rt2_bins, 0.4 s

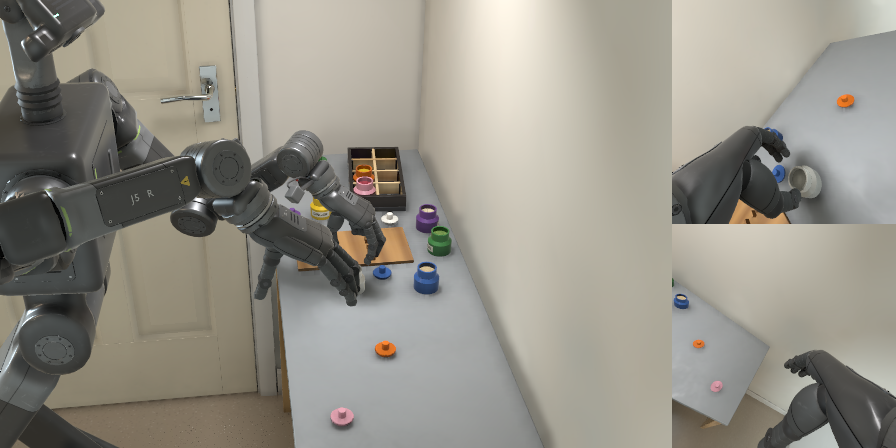R 383 -329 338, 0 0 -100, 100 0 0, 96, tips 15 -12 123, 21 106 124, 4 106 125, -13 107 122, -28 104 102. L 489 121 87, 0 0 -100, -95 33 0, 46, tips 15 -16 124, 23 -77 125, 7 -77 125, -10 -40 66, -22 -39 59. Base. Camera 360 -1267 1030, 6 84 -53, 100 -7 -1

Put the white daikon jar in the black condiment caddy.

0 128 128 128 128 128 128 0 128 128 128 128 128 128 128 128 128 128 128 128 128 128 128 128 128 123 128 128 128 132 128 128 128 128 128 128 128 128 128 128 128 128 128 128 128 128 128 128
